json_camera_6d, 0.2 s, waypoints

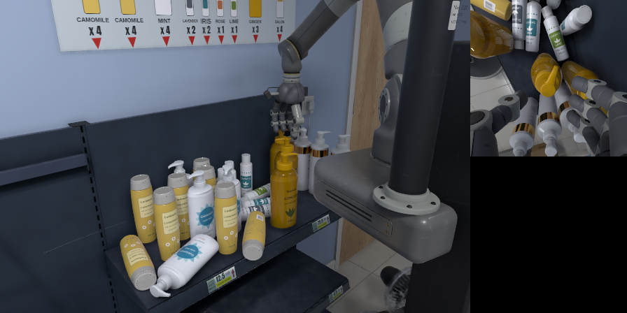R 196 -99 1216, 1 93 38, -31 -35 88, 63, tips 0 -44 176, 30 42 178, 0 42 178, -30 42 178. Base. Camera 601, -3 -94 -33
{"arm": {"position": [0.196, -0.099, 1.216], "rotation": [-0.951, 0.129, -0.281, -0.309, -0.355, 0.882], "gripper": 0.063, "thumb": [0.000, -0.044, 0.176], "index": [0.030, 0.042, 0.178], "middle": [0.000, 0.042, 0.178], "ring": [-0.030, 0.042, 0.178]}, "base": [0.000, 0.000, 0.000]}

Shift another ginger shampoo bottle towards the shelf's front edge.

{"arm": {"position": [0.191, -0.096, 1.212], "rotation": [-0.981, 0.092, -0.170, -0.192, -0.367, 0.910], "gripper": 0.064, "thumb": [0.000, -0.044, 0.176], "index": [0.030, 0.042, 0.178], "middle": [0.000, 0.043, 0.178], "ring": [-0.030, 0.042, 0.178]}, "base": [0.000, 0.000, 0.000]}
